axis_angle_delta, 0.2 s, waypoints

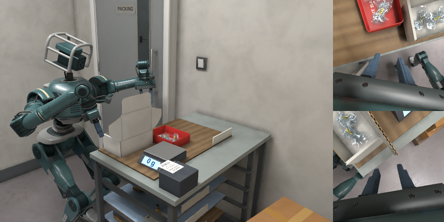R 511 -242 157, 19 20 -96, 84 -55 5, 40. L 458 177 189, 22 -15 -96, -61 -80 -2, 39. Base. Camera 1394 -1063 664, -51 79 -32, 84 55 2

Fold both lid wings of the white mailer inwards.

right position: 0.9 -0.3 0.2; rotation: 0.02 0.17 0.99 9.2
left position: 1.9 -0.1 0.2; rotation: -0.10 0.23 -0.97 9.3
